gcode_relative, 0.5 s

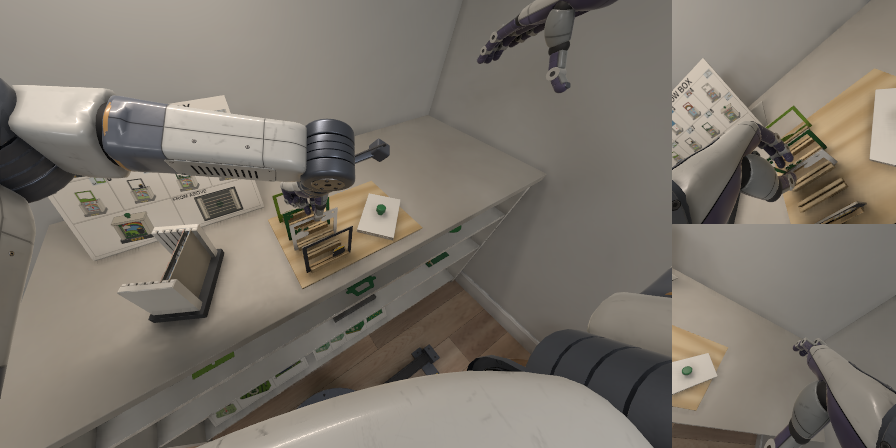R 479 -440 346, 0 0 -100, 100 0 0, 96, tips 15 -37 106, 21 130 107, 4 130 108, -12 131 104, -31 125 84. L 476 -66 118, -1 0 -100, -97 -24 0, 12, tips 15 -33 124, 23 -61 125, 6 -60 125, -10 -40 67, -21 -39 60. Base. Camera 126 -21 471, 64 -18 -75, -26 -96 0

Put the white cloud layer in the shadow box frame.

T2 G91 G1 X-0.8 Y0.4 Z-6.7 A0.0 B0.0 C0.0 S9.5
T2 M100 (thumb) 0.2 -2.6 -0.9
T2 M100 (index) 0.0 1.9 0.0
T2 M100 (middle) 0.0 1.7 0.0
T2 M100 (ring) 0.1 0.0 -1.1
T2 M100 (little) -0.3 0.0 -1.1
